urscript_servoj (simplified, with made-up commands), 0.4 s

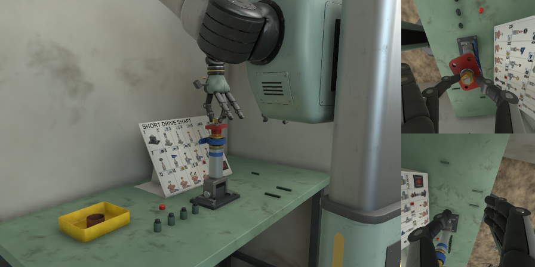R joints 132 53 -133 120 -72 17 -61, 457 -309 279, 0 0 -100, -85 -53 0, 63, tips 0 -41 144, 23 40 146, 0 40 146, -23 39 147. L joints 123 8 -113 107 -63 27 11, 452 -10 301, -2 -1 -100, 100 6 -2, 28, tips 0 24 145, 23 -103 129, 0 -22 146, -23 -102 130. Torso joints 750. Base. Camera -437 635 423, 83 -54 -16, -55 -84 0
right: servoj([2.3116, 0.9282, -2.3216, 2.0952, -1.2516, 0.2952, -1.0709])
right: rq_move(127)
right: set_thumb([0.000, -0.041, 0.144])
right: set_index([0.023, 0.040, 0.146])
right: set_middle([0.000, 0.040, 0.146])
right: set_ring([-0.023, 0.039, 0.147])
left: servoj([2.1459, 0.1481, -1.9762, 1.8623, -1.0978, 0.4712, 0.1988])
left: rq_move(198)
left: set_thumb([0.000, 0.024, 0.145])
left: set_index([0.023, -0.103, 0.129])
left: set_middle([0.000, -0.022, 0.146])
left: set_ring([-0.023, -0.102, 0.130])
set_torso([0.750])
set_base([0.000, 0.000, 0.0000])

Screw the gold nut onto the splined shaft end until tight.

right: rq_move(126)
right: set_thumb([0.000, -0.042, 0.145])
right: set_ring([-0.023, 0.040, 0.147])
left: servoj([2.0635, 0.1701, -1.8788, 1.8461, -1.2202, 0.4199, 1.0469])
left: set_index([0.023, -0.102, 0.129])
left: set_ring([-0.023, -0.102, 0.129])
set_base([0.000, 0.000, -0.0002])
